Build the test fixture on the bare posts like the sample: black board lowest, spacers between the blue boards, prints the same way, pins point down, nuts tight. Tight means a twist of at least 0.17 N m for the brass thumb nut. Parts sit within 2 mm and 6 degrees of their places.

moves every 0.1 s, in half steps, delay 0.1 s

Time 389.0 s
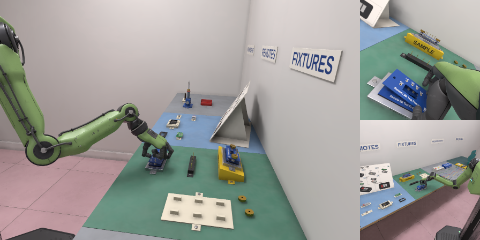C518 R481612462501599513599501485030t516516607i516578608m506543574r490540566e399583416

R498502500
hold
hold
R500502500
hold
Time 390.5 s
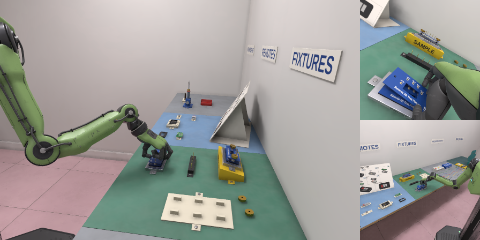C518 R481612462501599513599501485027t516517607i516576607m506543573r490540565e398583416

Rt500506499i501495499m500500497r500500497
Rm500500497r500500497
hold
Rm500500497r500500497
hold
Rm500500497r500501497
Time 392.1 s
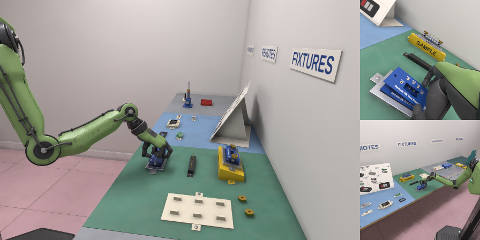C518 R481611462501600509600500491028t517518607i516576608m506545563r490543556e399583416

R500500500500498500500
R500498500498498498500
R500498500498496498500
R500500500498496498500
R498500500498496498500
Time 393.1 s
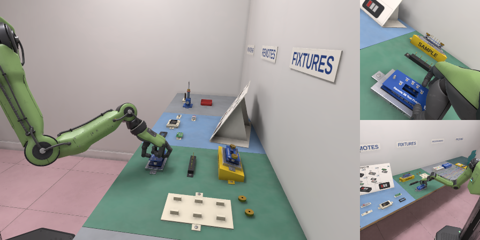C518 R480611462502600507600498495027t517518607i516576608m506545563r490543556e398583416

R500502502
R500502502497500505500
R500502500497500505500
R502500500497500505500
hold
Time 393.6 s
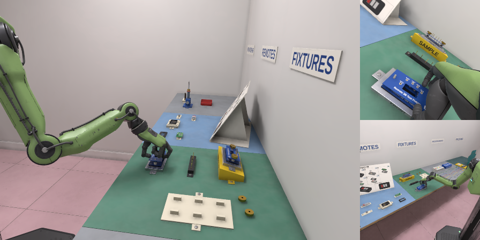C518 R480612462499600505600501495027t517518607i516576608m506545563r490543556e399583417

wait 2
R502502500
R502504500
R502506500502500498500
hold
R502506500502500498500
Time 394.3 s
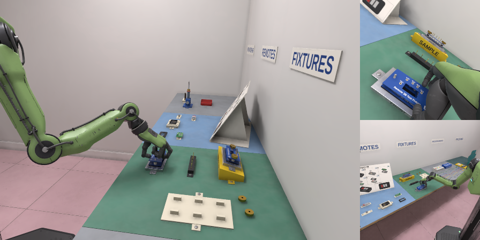C518 R480612462499600505600501495027t517518607i517576608m506545563r490543556e399583417

R502506500502500498500
R500506500502500498500
hold
R502504500
hold
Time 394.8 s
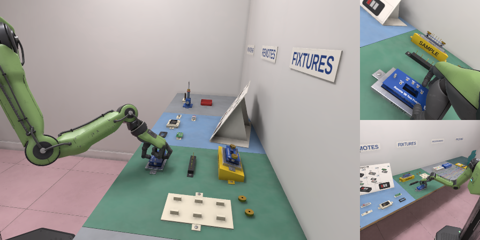C518 R480613462501600506600500495027t517518607i517576608m506545563r490543556e398583416

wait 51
R500502500500500500500
R500500500t499503499i500496499m500499502r500500502
Rt499500500i499499500m500498507r500498506
R500500500500500500500t499497500i499502500m500499507r500497507
Rm500500506r500499506
Rm500500506r500500505
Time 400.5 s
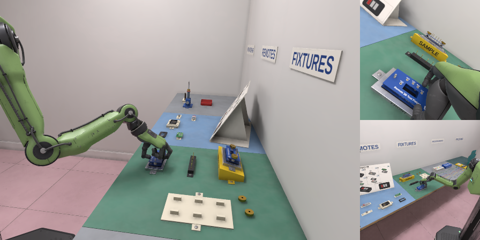C518 R480613462501600507600500495028t516517607i516577608m506544570r490540562e398583416

Rr500500503
hold
hold
R500488500500502500500
R504476499500504500500
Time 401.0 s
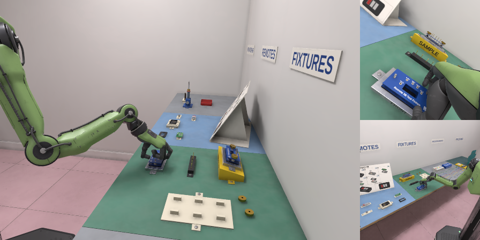C518 R480612462501600506600500494030t516516607i516578608m506543575r490540566e398583416

R519466491498506498500
R535464478494510499500
R558474461492514501500
R576486448490518502500
R587492440490520502500
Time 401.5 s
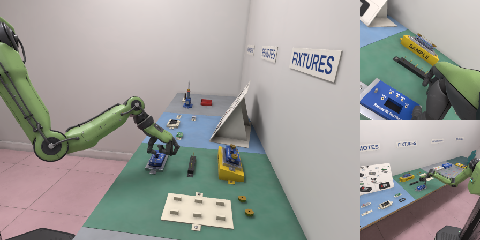C518 R491605455501600501599500484030t516516607i516578608m506543575r490540566e408578417

R589492438492520501500
R587492438496522503500
R584492436498522500500
R577492442500520500500
R566494448502516498500
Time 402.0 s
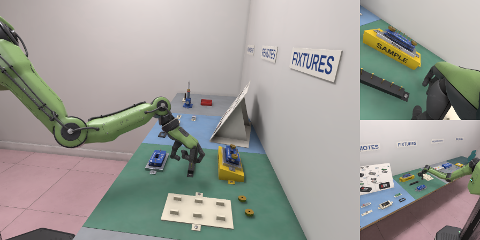C518 R513604440498600498594501467030t516516607i516578608m506543575r490540566e423567419

R550494461504512497500
R534496472503510495500
R518498485
hold
hold
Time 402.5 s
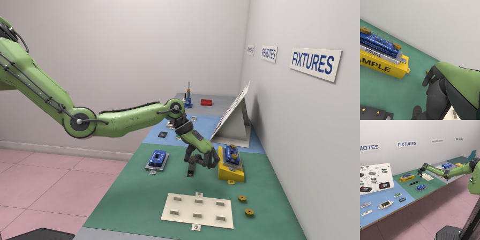C518 R521603434500600500592500460030t516516607i516578608m506543575r490540566e428562419

hold
hold
hold
B508500493
B522500482
B538499469
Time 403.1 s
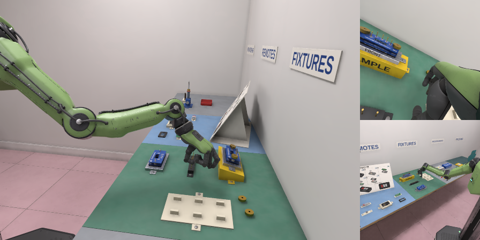C518 R522603433501600500591500459030t516516607i516578608m506543575r490540566e430562419

R506506501 B550498459
B558497452
B561497450
B559497453
B553498458
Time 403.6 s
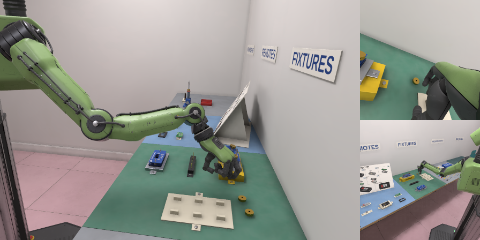C518 R540603416500600500584500445030t516516607i516578608m506543575r490540566e448562416

B542499466
R498498500500500500500 B528499477
hold
R494494501
hold
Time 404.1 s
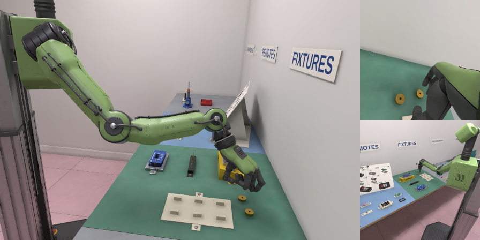C518 R550604405500600500579500438030t516516607i516578608m506543575r490540566e456562414

hold
hold
hold
hold
hold
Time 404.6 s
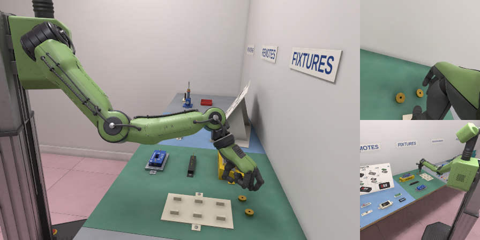C518 R549603406500600500579500438030t516516607i516578608m506543575r490540566e455562414

R508522509500492500500t501505500i501495500
R518548519500484502500
R521564525500480502500i501495500
R520562521500482500500t500500499i500498499m500500499
R513552514500486498500t500502499i500496499m500500497r500500498
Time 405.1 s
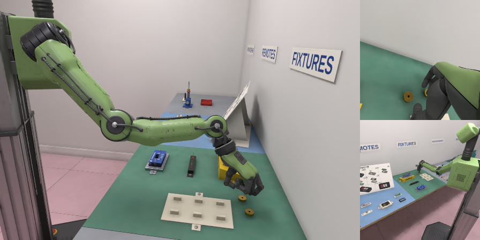C518 R552613409499600500585501447023t517520607i517573608m506543575r490540566e458562419

R505540507500492498500t500498500i500499500m499500500r500500501
R502522502t500501500i500497500m500500499r500500499
Ri500502500m500500502r500500501
R500500500500500500500m500500501
Ri500502500
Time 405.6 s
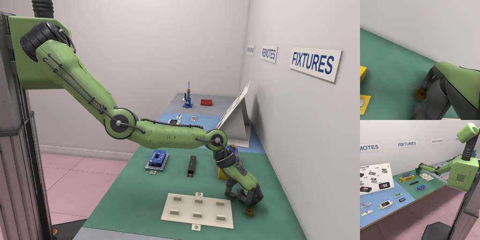C518 R554620410500600500587500451021t516521606i517571607m506543574r490540565e458561421

Rt500504500i500496500
Rt500505500
Rt501505500
Ri501496500
Ri501496500
